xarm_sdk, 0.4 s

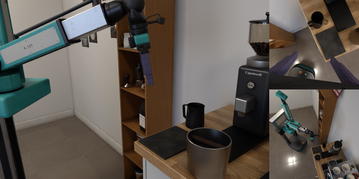R 723 -47 1140, 15 10 -98, 23 -97 -6, 114. Camera 819 -875 1347, -17 94 -30, 99 17 -3
arm.set_servo_cartesian([723.1, -46.9, 1140.1, -176.2, -10.0, 12.5])
arm.set_gripper_position(756)

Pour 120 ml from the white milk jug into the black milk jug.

arm.set_servo_cartesian([682.5, 48.4, 1166.9, -174.0, -15.7, 19.8])
arm.set_gripper_position(723)
